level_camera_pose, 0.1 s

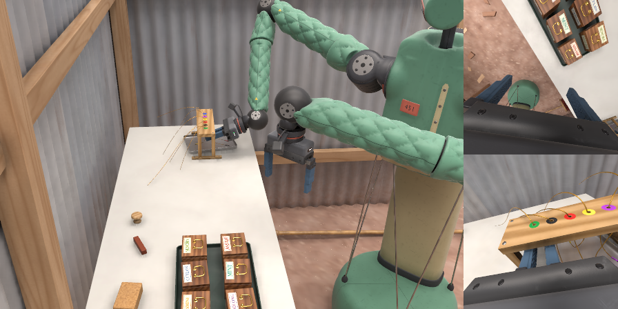R -91 864 1699, -94 33 -7, -8 0 100, 16. L 146 648 1033, 0 100 0, -76 0 65, 110. Camera 1740, 0 49 87, 100 0 0
R477716675406533493492500600016 L537662508500600500424500565110

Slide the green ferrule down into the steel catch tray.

R477716675406533493492500600013
